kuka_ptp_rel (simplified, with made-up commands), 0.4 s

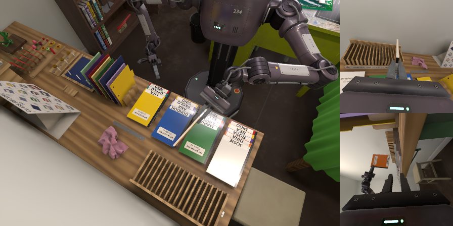R joints 14 84 -99 102 72 34 -21, 341 -316 20, 78 62 0, 0 0 -100, 20. L joints 75 42 -64 109 -45 -40 -64, 640 35 281, 83 -38 -41, -32 -93 20, 6. Torso joints 624. Base. Camera 929 99 950, -37 -23 -90, -40 92 -8

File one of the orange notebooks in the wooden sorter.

L: PTP_REL {A1 1.32, A2 0.64, A3 -9.34, A4 2.38, A5 17.51, A6 -16.58, A7 -12.57}
L: GRIP(0.4)
